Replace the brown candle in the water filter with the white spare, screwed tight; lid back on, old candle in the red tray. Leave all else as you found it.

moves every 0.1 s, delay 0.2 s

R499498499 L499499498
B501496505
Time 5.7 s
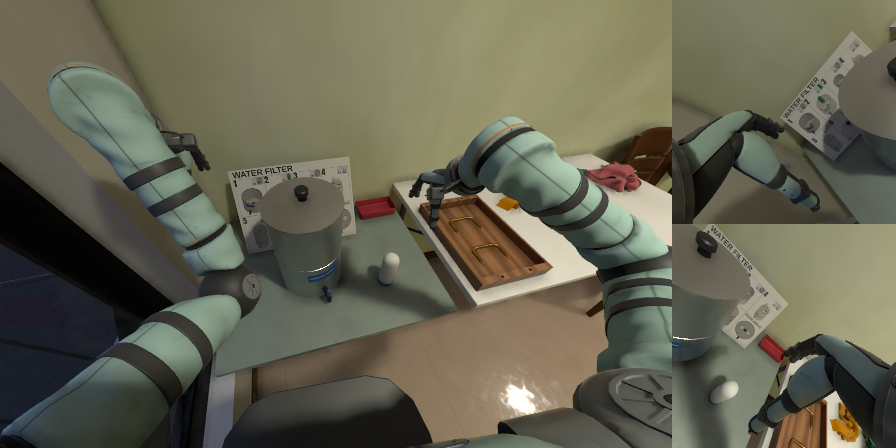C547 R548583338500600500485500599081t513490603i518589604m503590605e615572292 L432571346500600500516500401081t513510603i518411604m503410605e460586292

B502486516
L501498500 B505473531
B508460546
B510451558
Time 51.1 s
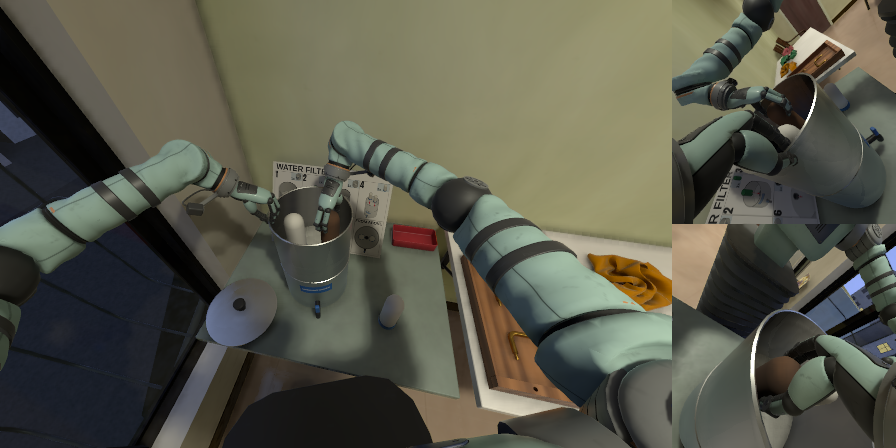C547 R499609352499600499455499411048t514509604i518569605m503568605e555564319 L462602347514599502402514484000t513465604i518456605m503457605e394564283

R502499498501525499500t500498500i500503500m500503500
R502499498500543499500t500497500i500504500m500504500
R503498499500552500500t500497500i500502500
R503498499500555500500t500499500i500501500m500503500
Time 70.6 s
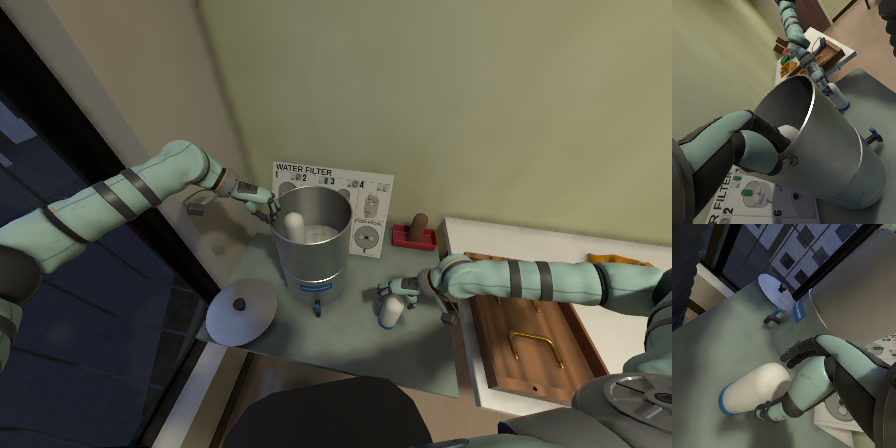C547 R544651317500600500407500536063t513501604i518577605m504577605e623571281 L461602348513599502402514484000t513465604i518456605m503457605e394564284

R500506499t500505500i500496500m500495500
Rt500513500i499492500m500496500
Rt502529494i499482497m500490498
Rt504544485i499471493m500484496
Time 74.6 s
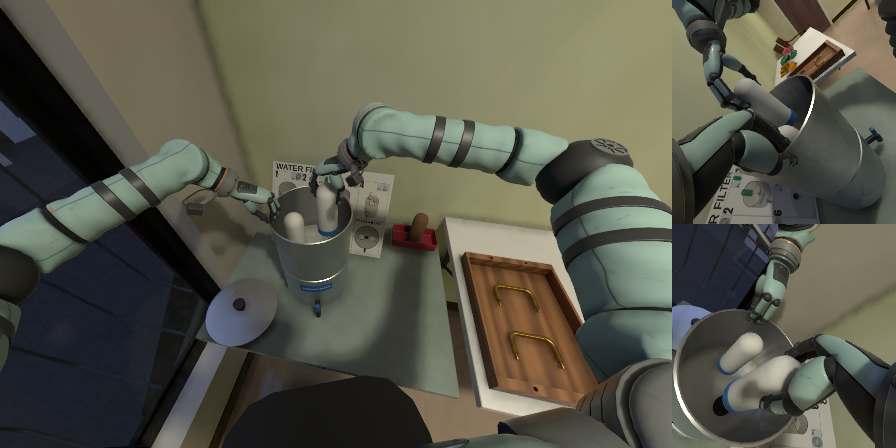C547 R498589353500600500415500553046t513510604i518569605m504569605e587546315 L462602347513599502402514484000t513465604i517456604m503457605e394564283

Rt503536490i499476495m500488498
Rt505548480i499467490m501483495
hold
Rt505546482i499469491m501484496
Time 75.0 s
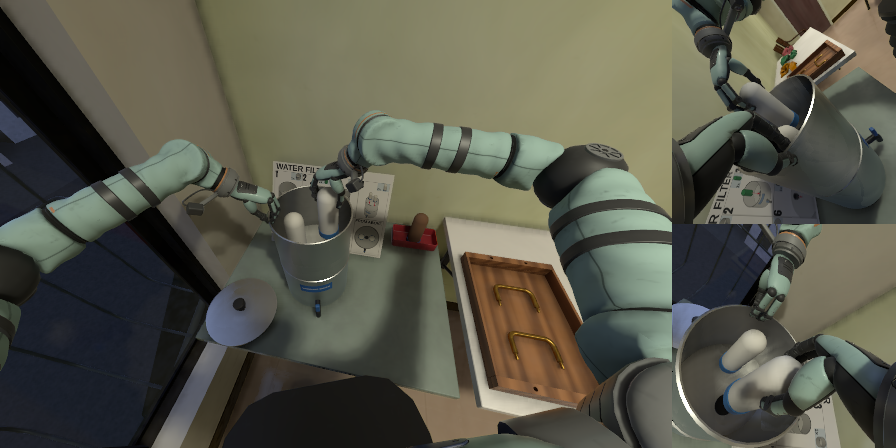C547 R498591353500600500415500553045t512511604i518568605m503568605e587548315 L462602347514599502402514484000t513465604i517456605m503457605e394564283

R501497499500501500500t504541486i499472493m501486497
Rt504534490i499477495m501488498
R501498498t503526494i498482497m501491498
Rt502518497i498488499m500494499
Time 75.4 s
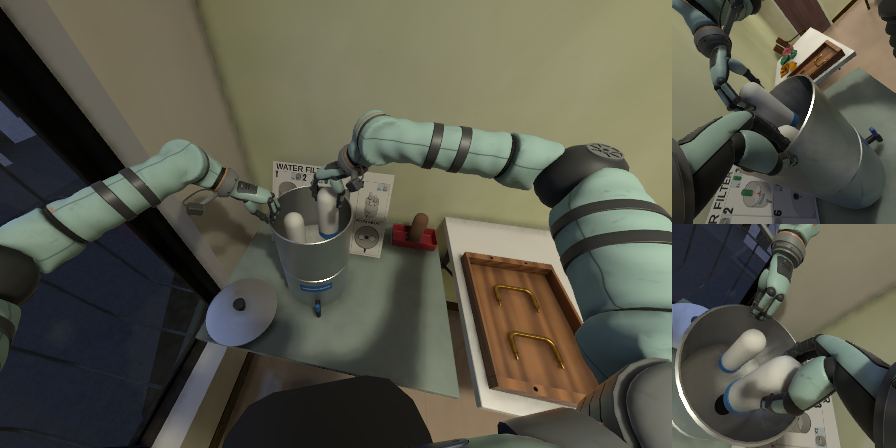C547 R498591353500600500415500553044t512511605i519568605m503568605e587548315 L462602347514599502402514484000t513465604i517456605m503457605e394564283

Rt502514498i498491499m500496499
Rt501511499i499492499m500497499
R500500499t501511499i499492499
R500504499t501519497i499488498m501494499
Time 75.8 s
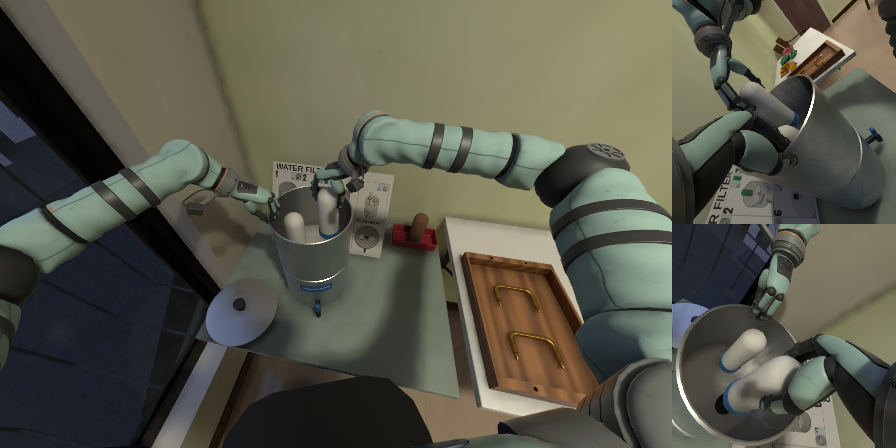C547 R498591353500600500415500553046t513510605i518569605m503569605e587548315 L462602347514599502402514484000t513465604i517456604m503457605e394564283

R501511499t503532492i499480496m501490498
R502518499t505546482i499470491m501484496
R502522500t505548479i499467490m501483495
R502522500t505546481i499468491m501484496
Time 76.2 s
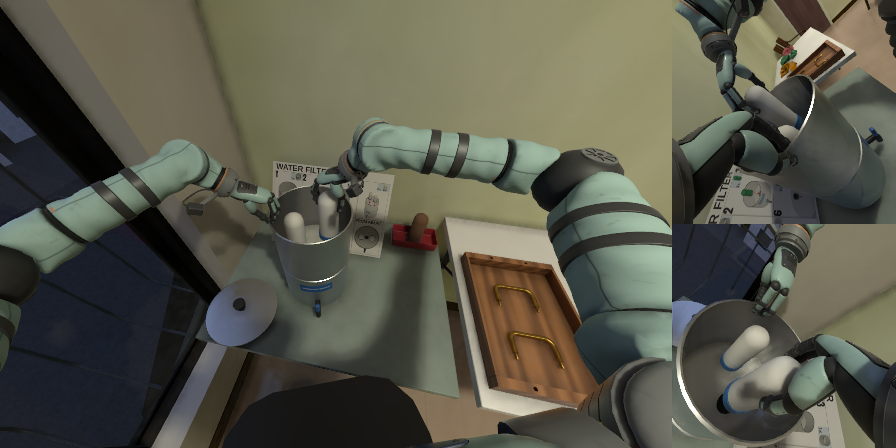C547 R498595353500600500415500553045t513511605i518568605m503568605e587549315 L462602347514599502402514484000t513465604i517456605m503457605e394564283

R502518499t504542484i500471492m501485496
R501513498t503536488i501475494m501488497
R500510498t501528493i500480497m501490498
R500508499t500520496i499486498m501493499
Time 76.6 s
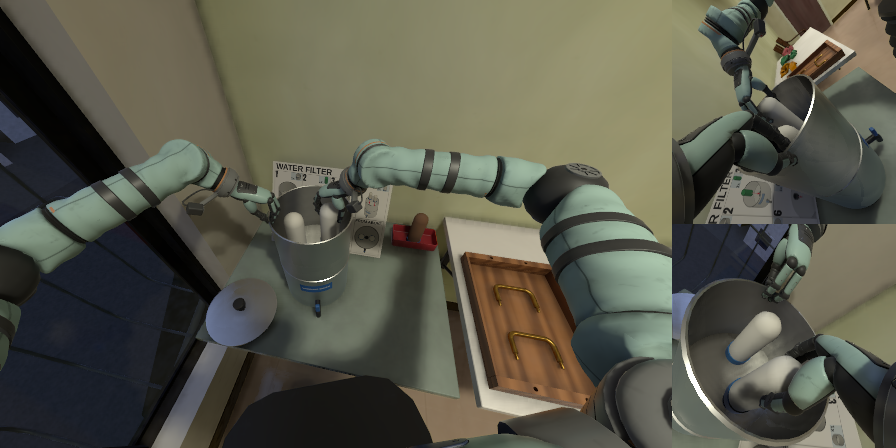C547 R499605354500600500415500553044t513512605i517569605m503568605e588555315 L462602347514599502402514484000t513465604i517456604m503457605e394564283

R501506499t500515498i499490499m501495500
R501503499t500512498i499492499m501496499
R500501498500503500500t500510499i499493499m501497499
R501500498500510500500t500515498i499489499m500495499
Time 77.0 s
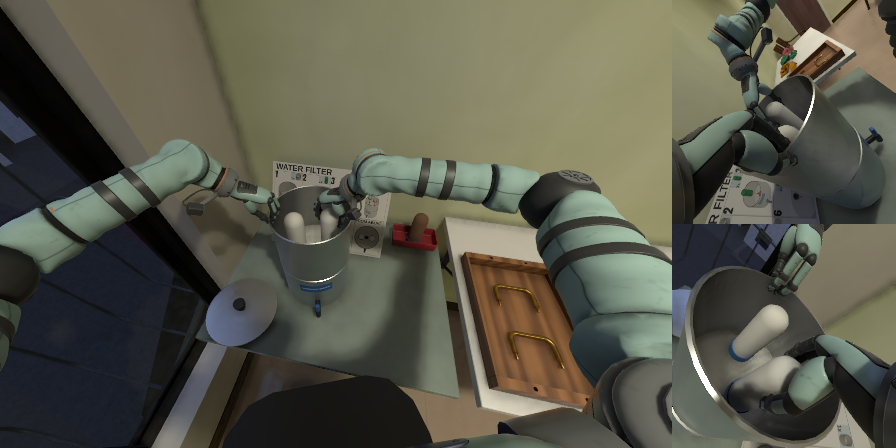C547 R499609354500600500415500553046t513511605i518569605m503569606e587558315 L462602347514599502402514484000t513465604i517456605m503457605e394564283

R501499499500523499500t502525495i499482498m500491499
R501500499500538499500t504539487i499473494m500485497
R501500499500547500500t505547480i499466490m501482495
R500499499500550500500t505547480
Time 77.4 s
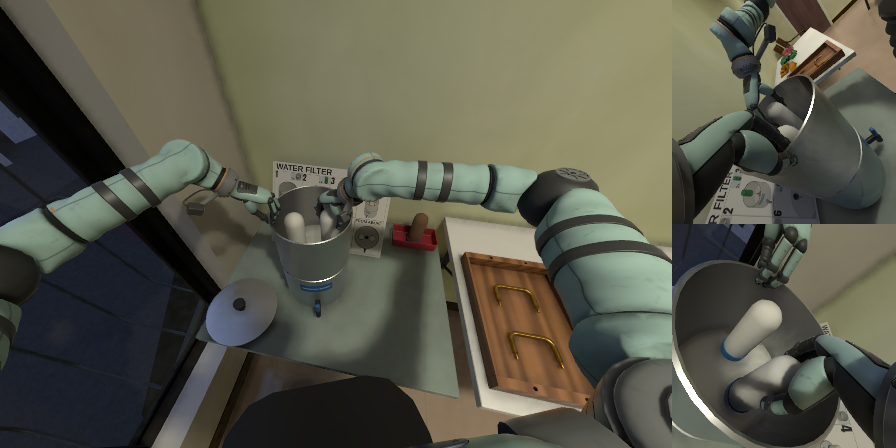C547 R499609354500600499432501573045t512511604i518569605m503569605e587557315 L462602347514599502402514484000t513465604i517456605m503457605e394564284

R500499499500551500500t505544482i499468491m501483496
R500499499500551499500t504539486i498472493m500485497
R500499499500543499500t504532490i497478495m500488497
R500499499501529499500t503525494i496483497m500491498
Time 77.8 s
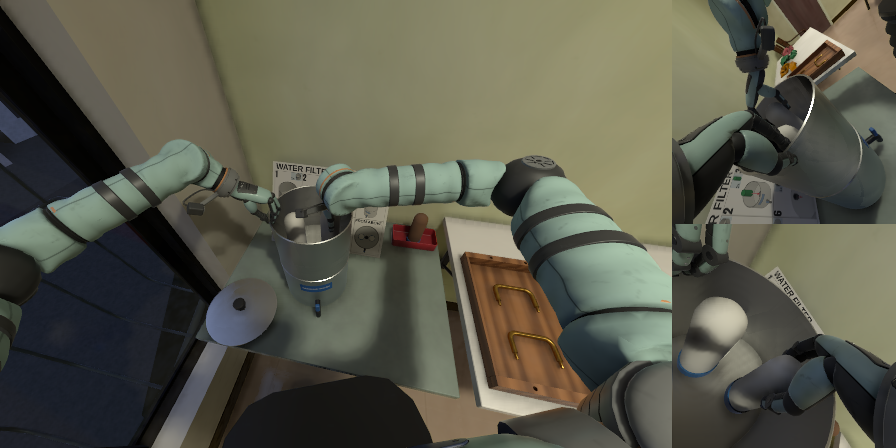C547 R499609354499600499500501600044t512512605i520568605m504568605e575555319 L462602347514599502402514484000t513465604i517456605m503457605e394564284

R501499499501516500500t502517497i498488498m500494499
R502499499500506500500t502513498i498491499m500496499
Rt501511499i499493499m500497500
R502499499500500500500t501512499
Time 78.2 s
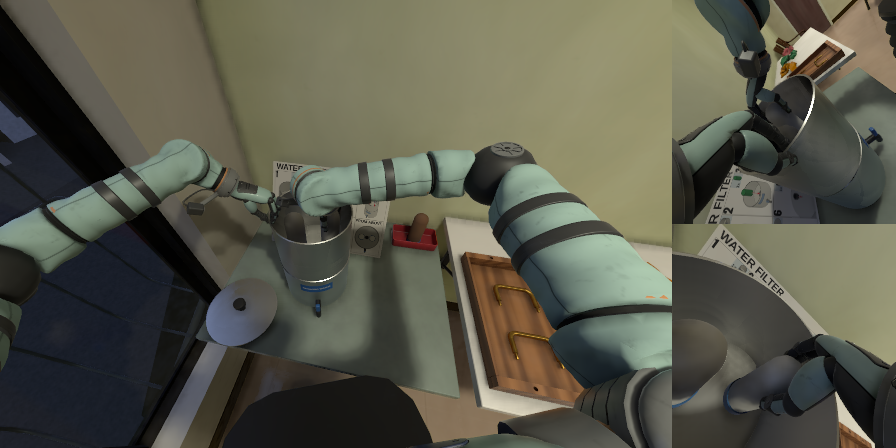C547 R499609354500600500537500593046t513510604i518569605m504568605e564550321 L462602347514599502402514484000t513465604i517456605m503457605e395564284

Rt501521497i499488498m501495499
Rt500511499i499494499m500497499
R501497498500499500500t500500499i500501500m500500499
R500497498500495500500t500499500m500501500
R499497499500490501500t500498500i500502500m500502500
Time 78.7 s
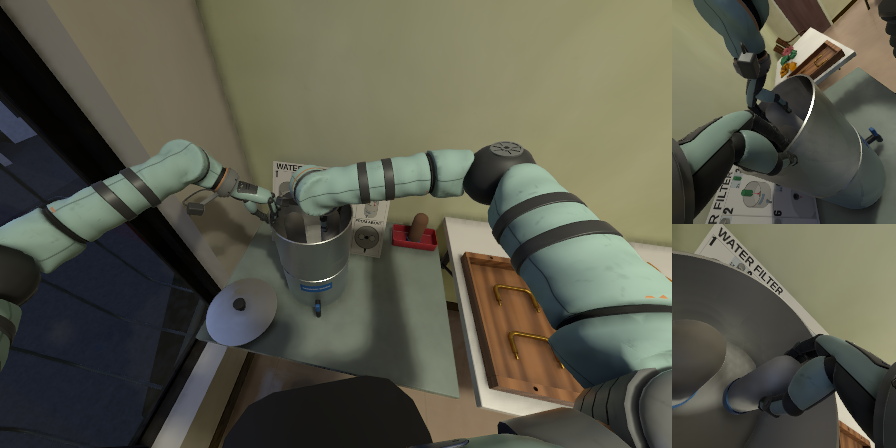C547 R499609354500600500537500593046t513509604i518569605m503568605e563550321 L462602347514599502402514484000t513465604i517456605m503457605e394564284

R500497499500478501500t500498500i500502500m500503500
R501499498500460500500t500498500i500503500m500503500e534513495
R502499498500449500500t499496500i500504500m500504500
R502498499500446500500t499497500i500502500
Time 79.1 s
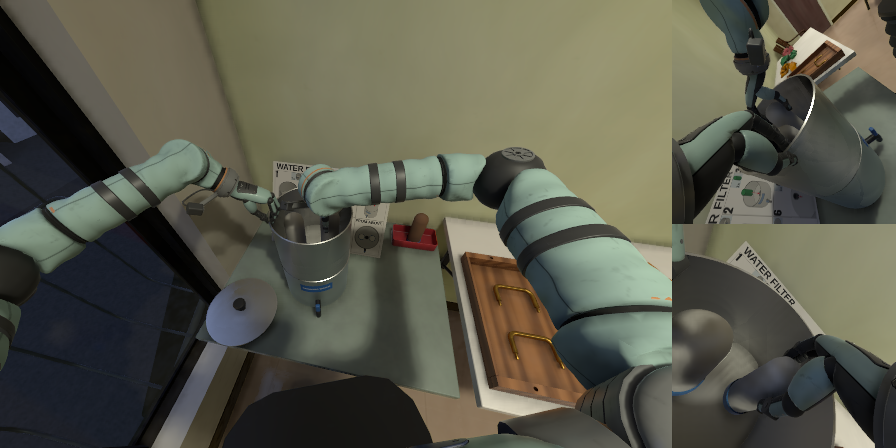C547 R499609354500600500512500599052t514507604i518571605m503571605e568552320 L462602347514599502402514484000t513465604i517456604m503457605e394564284

R502498499500445501500t499499500
R501499499499445501500
R501499500500445501500
R501498500500445501500
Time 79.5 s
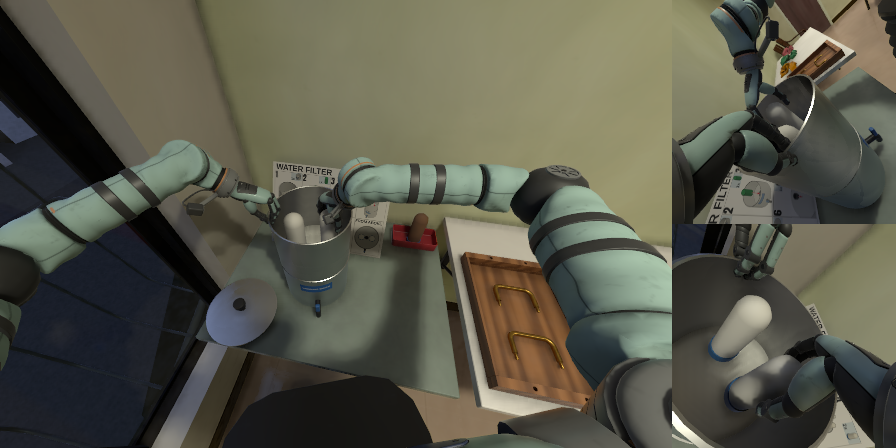C547 R499609353501600499436501577057t513504604i518574605m503574605e584557316 L461602347514599502402514484000t513465604i517456604m503457605e394564284

R500497500500445501500
R500498500499445501500
R500498499499445501500
R499498498500445501500
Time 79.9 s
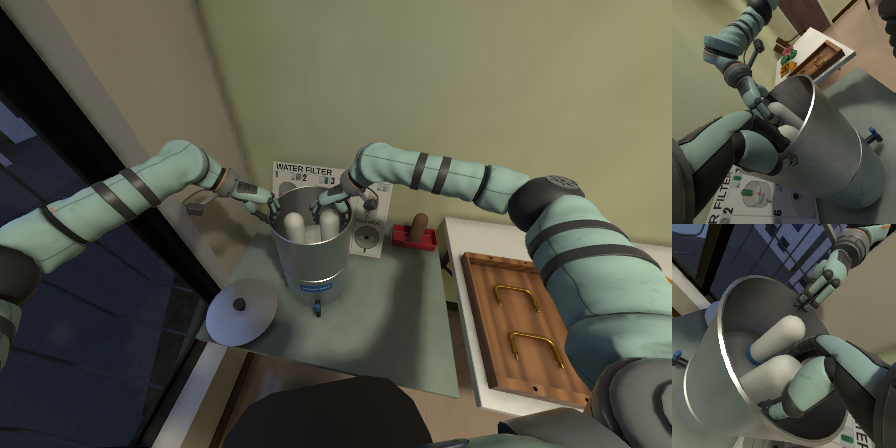C547 R499609354501600500400501505057t513504604i518574605m503574605e585561316 L462602347513599502402514484000t513465604i517456604m503457605e394564284

R499498498500445501500
R499498498500445500500
R500498498501454499500t500506500i500495500m500495500e440495500
R501498498501470499500
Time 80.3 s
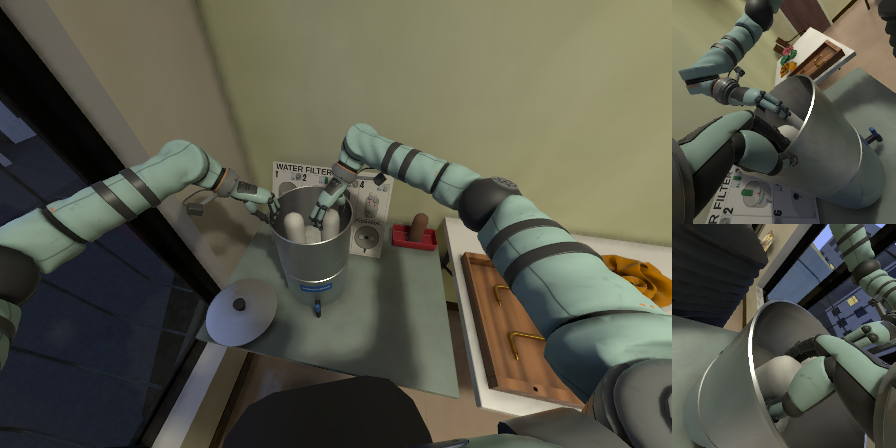C547 R499609354499600499429499429057t513504604i518574605m503574605e566564319 L462602347513599502402514484000t513465604i517456604m503457605e394564283

Rt500502500i500499500m500498500
R502498498501504499500t501513499i500492500m500497500e500505499
R502499498501521499500t502528495i499481498m500492499
R502499498500539499500t503538489i499475495m500488497
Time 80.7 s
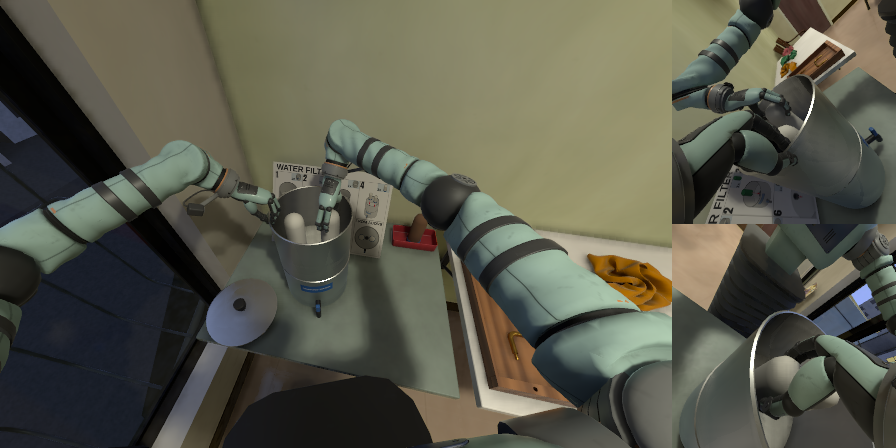C547 R499609354499600499458499409050t513508604i518571605m503570605e550563319 L462602347514599502402514484000t513465604i517456604m503457605e395564284

R502499498500549500500t503531492i499479496m500491498
R502499499501552500500t503525495i499482497
R501499499500553500500t503517497i500487498m501494499
R501499499500553501500t503513499i500490499m500496500
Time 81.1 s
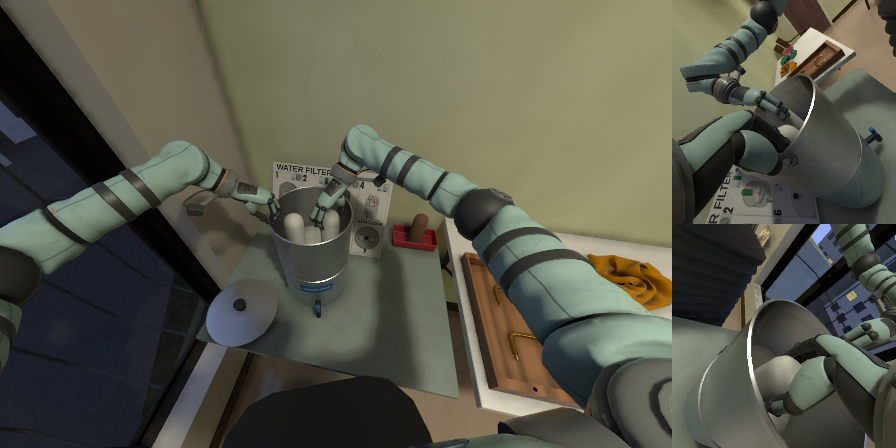C547 R499609354501600500415501448045t511511604i518569605m503569605e566569318 L462602347514599502402514484000t513465604i517456604m503457605e394564283

R501499499501552501500t503510499i499492499m500497500
R501499499501552500500t502507500i499494500m500498500
R500499498500552501500t501506500i499495500m500498500
R500499498500552501500t501504500m500499500e501495501
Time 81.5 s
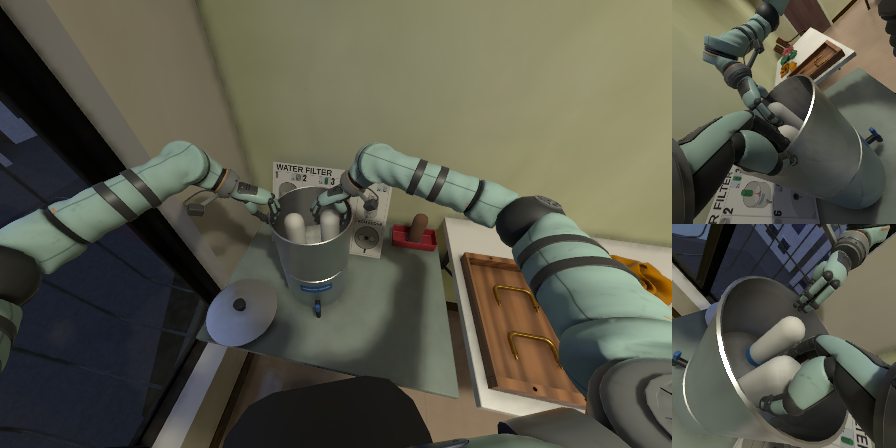C547 R499609354501600500403501524046t513510605i518570605m503569605e583570314 L462602348514599502402514484000t513465604i517456604m503457605e394564284

R500499499500552500500i500496500
R500499499501553500500t501507499i499493499m500497499
R500499499501553500500t501511498i499491499m500496499
R500499499501553500500t501514498i499490499
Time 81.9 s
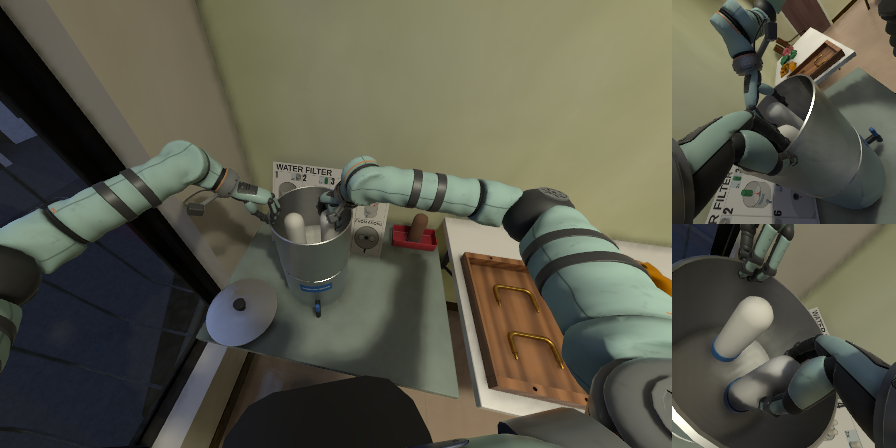C547 R499609354500600499448501586048t513510605i518570605m503570605e584566315 L462602348514599502402514484000t513465604i517456604m503457605e394564284

R500498499501544499500t501507500i500495500m500498500
R500498499501529499500t500500501i500501500m500501500
Rt500499500i500502500m500502500
R500498499500496500500t500499500i500503500m500503500
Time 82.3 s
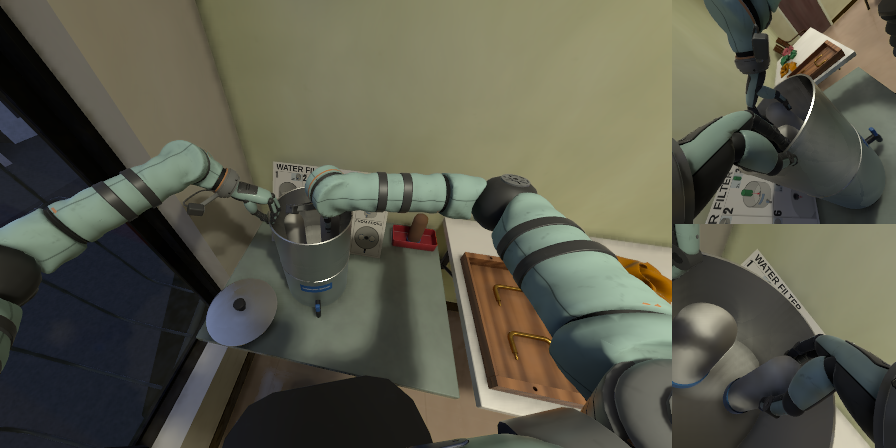C547 R499609354500600500515500599047t513509604i518569605m503569605e571563319 L462602348514599502402514484000t513465604i517456604m503457605e394564284

R500499498500479500500t501498500i500503500m500503500
R501499498500462500500t501497500i500503500m500503500
R502499499500451500500t500497500m500503500
R502498499500448500500
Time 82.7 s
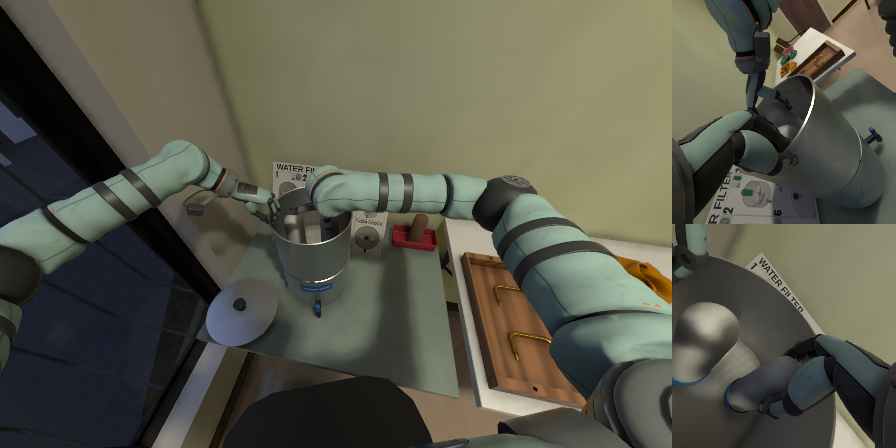C547 R499609354500600499499501600053t513507605i518572605m503572605e572563319 L462602347514599502402514484000t513465604i517456604m503457605e394564284

R502498499500448501500
R501498500500447501500
R501498500500447501500
R501498500500448501500
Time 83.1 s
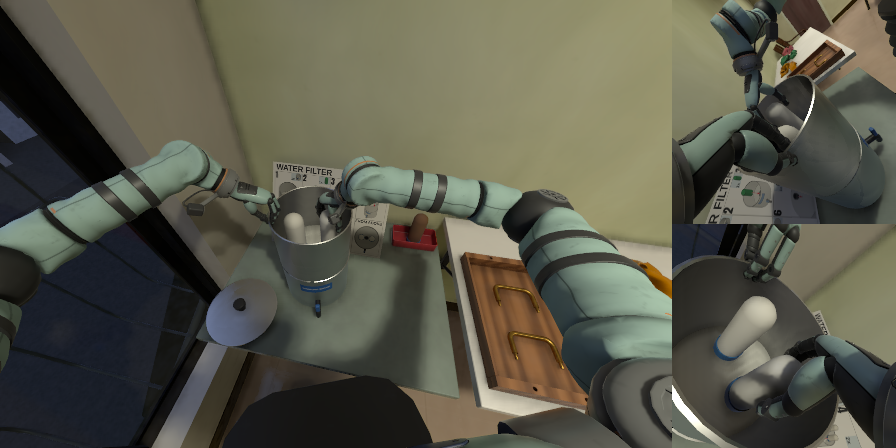C547 R499610354501600499429501571057t513505605i518574605m503574605e585567315 L461602347514599502402514484000t513465604i517456604m503457605e394564284

R501498500500449501500
R500498499500448501500
R499498498500448501500
R499498498500448500500
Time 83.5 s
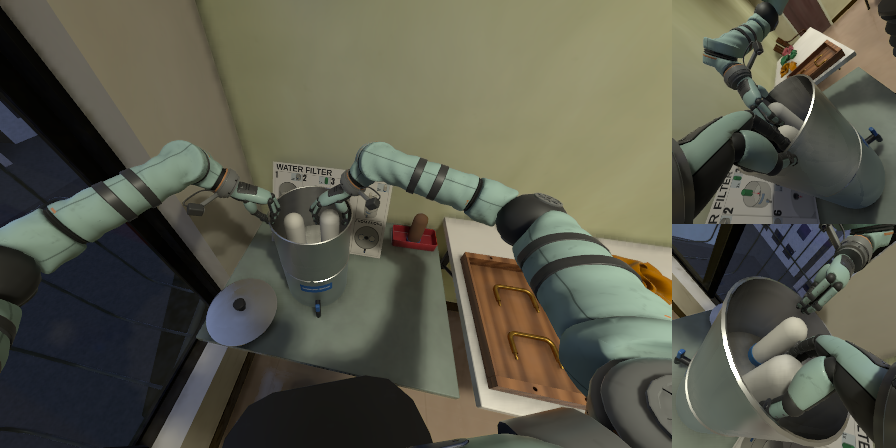C547 R499609354501600500400501500057t513505605i518574605m503574605e583569315 L462602347513599502402514484000t513465604i517456604m503457605e394564284

R500498498500447500500
R500498498500447500500
R500498498500456499500t500505500i500495500m500495500
R500498498501471499500
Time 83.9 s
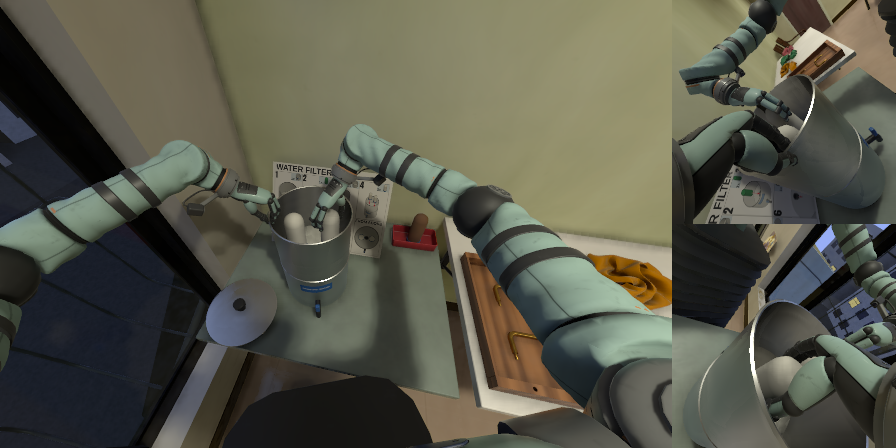C547 R499609354499600499430499428057t513505605i518574605m503574605e565568319 L462602347513599502402514484000t513465604i517456604m503457605e394564283

R501498498m500495500
R502498498501504499500t500505500i500497500m500499500
R502499498501521499500t501521497i499486499m500495499
R502499499500539499500t503536490i499476495m501489497
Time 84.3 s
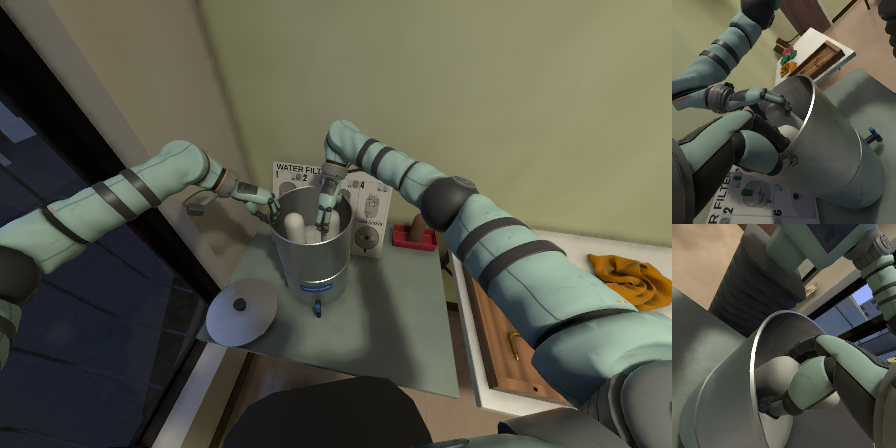C547 R499609354499600500458499409049t513508605i518570605m503569605e550564319 L462602347514599502402514484000t513465604i517456604m503457605e395564284

R503499499500549500500t504537490i499475495
R502498499500552501500t504531492i499478496
R502498499500553501500t503523495i499483497m500492499
R501499499500553500500t503516498i499488499m500495500
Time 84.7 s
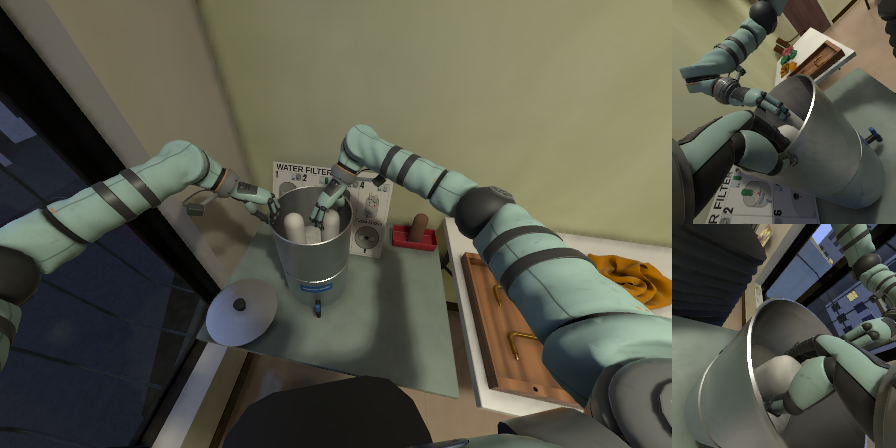C547 R499609354501600500415501448045t512511605i518569605m504568604e566568318 L462602347514599502402514484000t513465604i517456604m503457605e394564283

R501499498501553500500t503511499i499490499m500496500
R501499498501552501500t502508499i499492499m500497500
R501499498500552501500t502506500i499494500m500497500
R500499498500552501500t502505500i499495500m500498500
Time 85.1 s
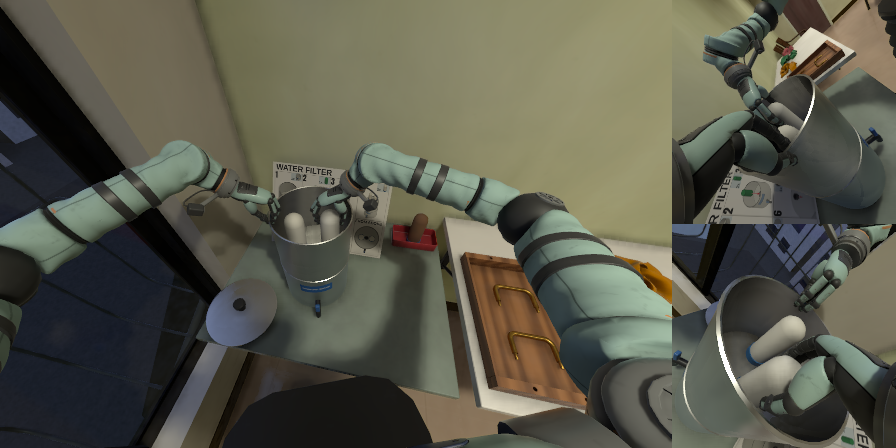C547 R499609354501600500403501524046t512510605i518569605m503569605e584568315 L462602347514599502402514484000t513465604i517456604m503457605e394564284

R500499499500553500500t501504500
R500499499500553500500
R500499499501553500500t501509499i500492499m500497499
R500498499501553500500t501512499i500491499m500496500
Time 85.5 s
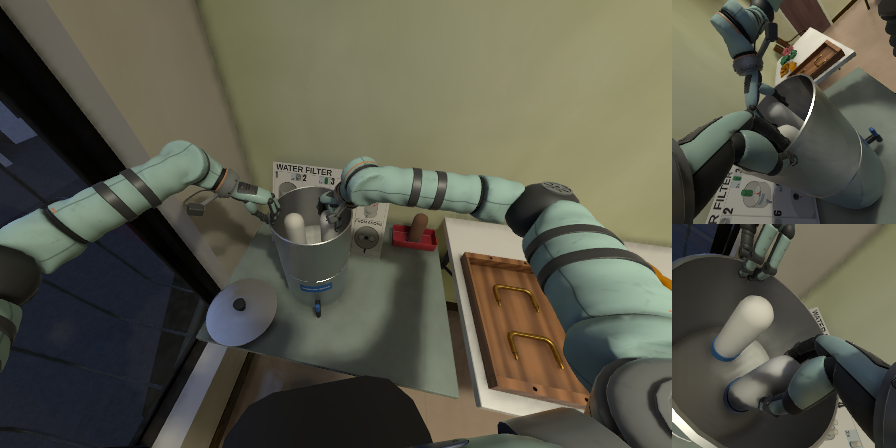C547 R499610354500600499449501586047t513509605i518569605m503569605e585564315 L462602348513599502402514484000t513465604i517456604m503457605e394564284

R500498499501544499500t501506500i500496500m500498500
R500498499501530499500t501500500i500501500m500501500
R500498499501516500500t500499500i500502500m500502500
R501498499501506500500t500499500i500503500m500503500
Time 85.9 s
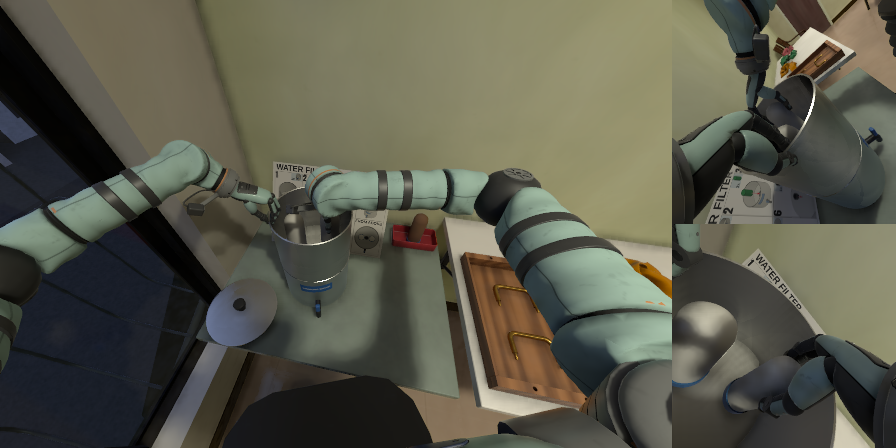C547 R499610354500600499515501599047t513509605i518569605m503568605e571560319 L462602348514599502402514484000t513465604i517456604m503457605e394564284

Rt501498500i499503500m500503500
Rt501497500i499503500m500503500
Rm500503500
R500498499500497500500t500498500
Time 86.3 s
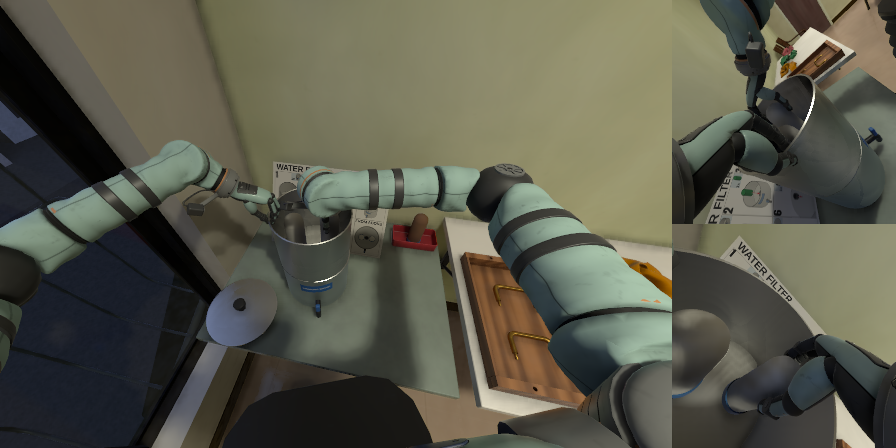C547 R499609354500600500524500597053t513506605i518572605m503571605e568559320 L462602347514599502402514484000t513465604i517456604m503457605e394564284

R500498499500490500500
R500499498500477500500
R501499498500462500500t499500500
R502499499500452500500
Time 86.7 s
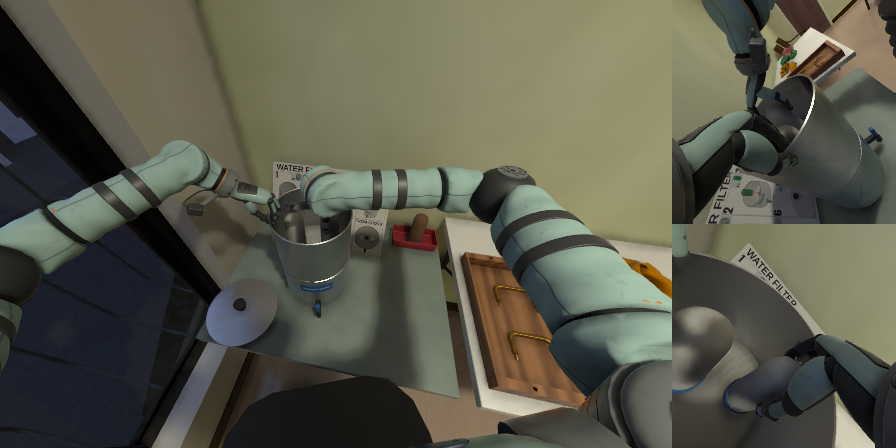C547 R499609354500600500513500599057t513504605i517573605m503574605e569559320 L462602347514599502402514484000t513465604i517456604m503457605e394564284

R502498499500448500500
R502498499500448501500
R502498500500448501500
R501498500500448501500
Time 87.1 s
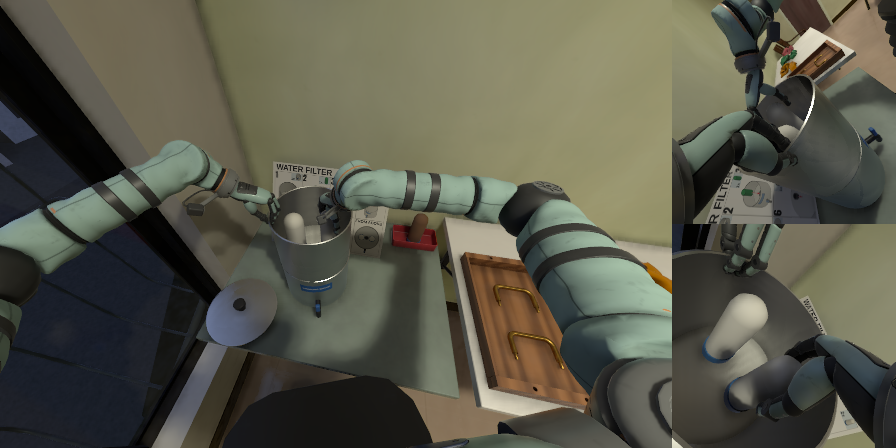C547 R499610354501600500444501583057t513504605i517573605m503574605e582564316 L461602347514599502402514484000t513465604i517456604m503457605e394564284

R500498500499448501500
R500498499499448501500
R500498499500448501500
R500498499500447501500
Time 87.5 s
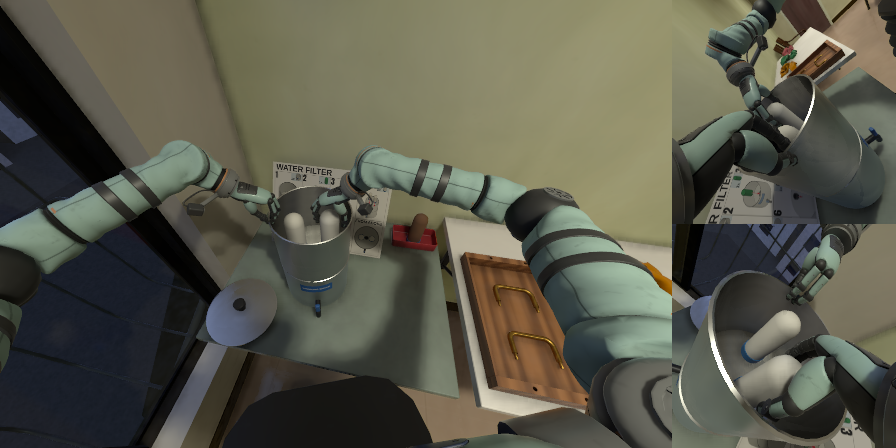C547 R499610354501600499402501520057t513504605i517573605m503574605e586566314 L462602347513599502402514484000t513465604i517456604m503457605e394564284

R500498498500447500500
R500499498500448500500
R499498498501448500500
R500498498501456500500t500504500i501495500m500495500
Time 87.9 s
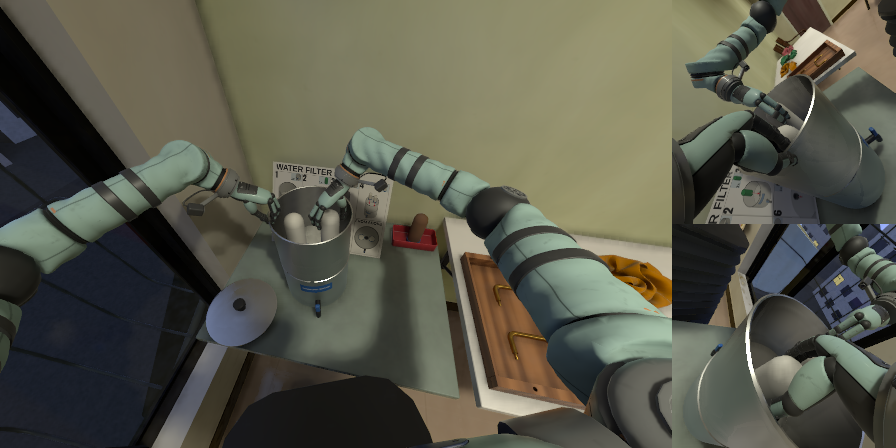C547 R499610354500600499417500444057t513504605i517573605m503574605e571568318 L462602347513599502402514484000t513465604i517456604m503457605e394564283

R501498498501470499500
Rt500504500i500496500
R502498498501504498500t500500499i500499500m501500500
R502499498500522499500t501517498i499488499m500495499
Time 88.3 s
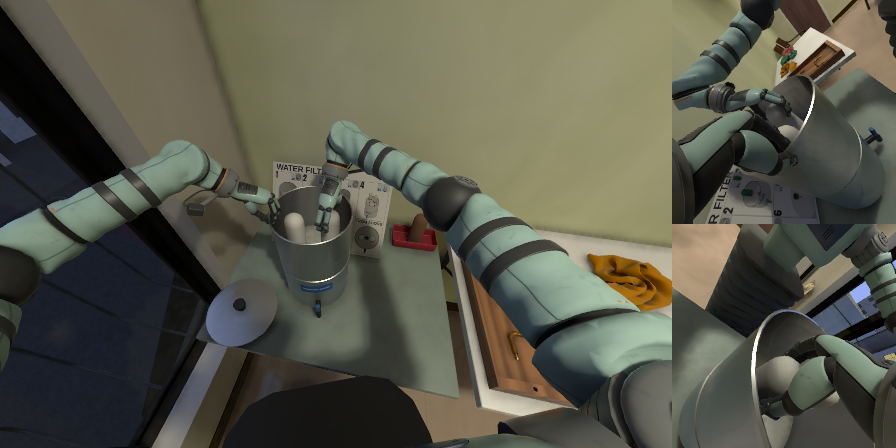C547 R499609354499600500459499409050t513507605i518570605m503570605e551564319 L462602347514599502402514484000t513465604i517456604m503457605e395564283

R502499499500539500500t503535492i499477496m500489498
R502499499500549500500t504540488i499473494m500486497
R502498499500552500500t503532492i499478496m500490498
R502498499501553500500t503524496i500484498m500493499
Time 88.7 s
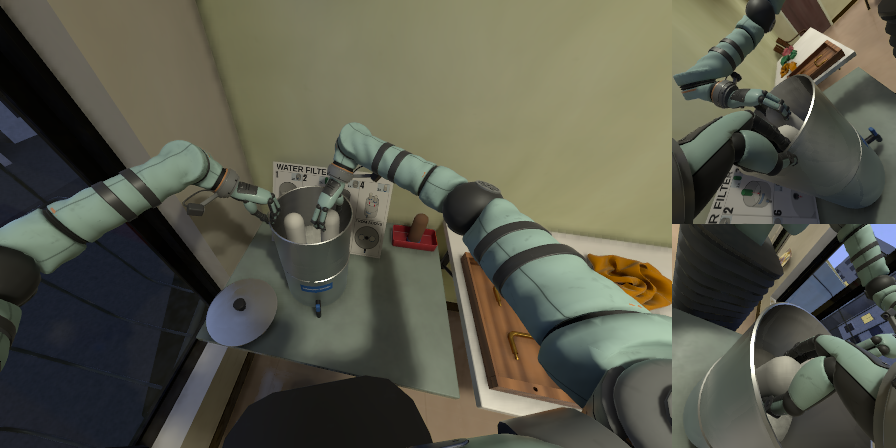C547 R499610354501600500426500432045t512510604i518568605m503568605e560566319 L462602347514599502402514484000t513465604i517456604m503457605e394564283

R502499499501553500500t502515498i500489498m500496499
R501499498500552501500t502509499i500493499m500498499
R501499498500552501500t502505500i499495500m500498500
R501499498501552501500t502502500i499496500m500499500
